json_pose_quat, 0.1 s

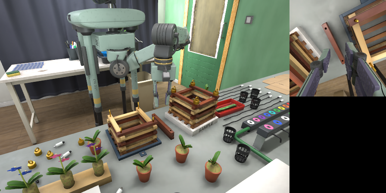R 633 22 163, 0 0 -100, -44 -90 0, 28. Base. Camera 1097 -297 471, -79 41 -46, 47 88 -1
{"arm": {"position": [0.633, 0.022, 0.163], "rotation": [0.000, -0.974, 0.226, 0.000], "gripper": 0.028}, "base": [0.000, 0.000, 0.000]}

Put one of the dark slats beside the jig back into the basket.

{"arm": {"position": [0.628, 0.040, 0.117], "rotation": [0.000, -0.998, 0.058, 0.001]}}
